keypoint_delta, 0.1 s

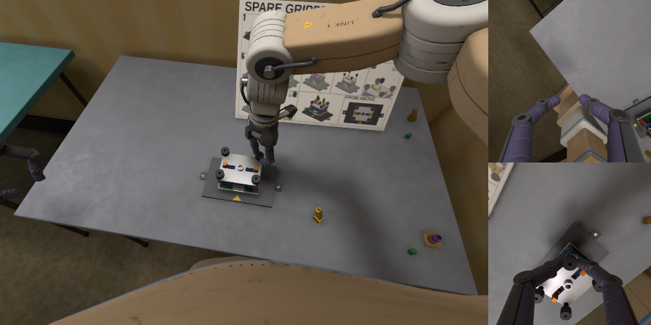R 41 514 318, 0 100 0, 48 0 -88, 16, tips 0 -16 146, 0 16 147. L -419 406 185, 0 100 0, 67 0 74, 29, tips 0 23 146, 0 -22 146. Base. Head -5 60. Camera 624, 0 87 50, 100 0 0

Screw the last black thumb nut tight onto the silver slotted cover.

R499498499519501490484501511t500515493i500474488 L500500500503500503497500496t500500500i500500500 B500500500
